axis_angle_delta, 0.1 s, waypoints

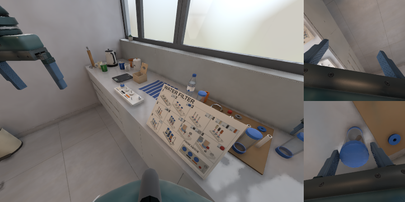R 363 -712 138, -2 0 -100, 95 30 -2, 71. L 379 317 419, 0 0 -100, 0 100 0, 110. Base. Camera 115 -1 563, 79 -1 -62, -1 -100 0

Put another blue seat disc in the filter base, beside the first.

right position: 0.0 0.0 3.0; rotation: -0.20 -0.69 -0.69 0.7
left position: 0.0 -0.1 -0.1
base: 0.0 0.0 0.0
